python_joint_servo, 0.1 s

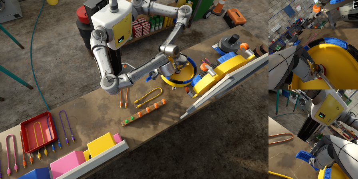R joints 75 54 -55 105 130 -99 -82, 520 -157 171, 0 0 -100, -90 43 0, 5, tips 17 38 134, 26 59 135, 7 59 135, -11 47 60. L joints 87 39 -86 111 62 -103 135, 647 82 110, 0 -1 -100, -70 -71 0, 15, tips 15 -29 134, 17 -74 135, 7 -47 80, -11 -44 71. Torso joints 681. Base. Camera 738 -670 1024, -26 36 -90, 80 60 0
right.servo_j([1.311, 0.949, -0.958, 1.835, 2.262, -1.730, -1.431])
right.gripper.move(0.005)
right.move_thumb(0.017, 0.038, 0.134)
right.move_index(0.026, 0.059, 0.135)
right.move_middle(0.007, 0.059, 0.135)
right.move_ring(-0.011, 0.047, 0.060)
left.servo_j([1.515, 0.676, -1.494, 1.936, 1.086, -1.798, 2.353])
left.gripper.move(0.015)
left.move_thumb(0.015, -0.029, 0.134)
left.move_index(0.017, -0.074, 0.135)
left.move_middle(0.007, -0.047, 0.080)
left.move_ring(-0.011, -0.044, 0.071)
torso.move(0.681)
base.move(0.000, 0.000, 0.000)

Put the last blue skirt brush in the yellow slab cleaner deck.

right.servo_j([1.312, 0.949, -0.958, 1.836, 2.263, -1.729, -1.430])
right.gripper.move(0.000)
right.move_thumb(0.012, 0.056, 0.127)
right.move_index(0.023, 0.050, 0.132)
right.move_middle(0.006, 0.051, 0.131)
right.move_ring(-0.011, 0.046, 0.060)
left.servo_j([1.579, 0.652, -1.546, 1.895, 1.192, -1.802, 2.470])
left.gripper.move(0.010)
left.move_thumb(0.016, -0.033, 0.134)
left.move_index(0.017, -0.070, 0.135)
left.move_ring(-0.011, -0.044, 0.072)
